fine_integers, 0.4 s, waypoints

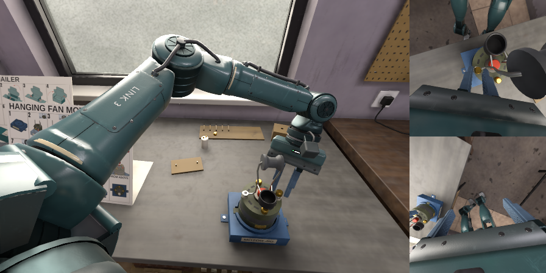R 351 -261 284, 1 0 -100, -37 -93 0, 110. L 439 45 147, -40 0 -92, 0 100 0, 21. Base. Camera 101 48 526, 66 44 -61, 55 -83 0
35085,-26081,28412,-30833,5982,-94,11000,43904,4516,14721,-39,-27275,-19,2135,0,0,0

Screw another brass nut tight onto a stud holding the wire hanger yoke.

35089,-26130,28401,-30830,5982,-92,11000,43832,4291,14736,-2798,-27141,-592,35,1,-9,1
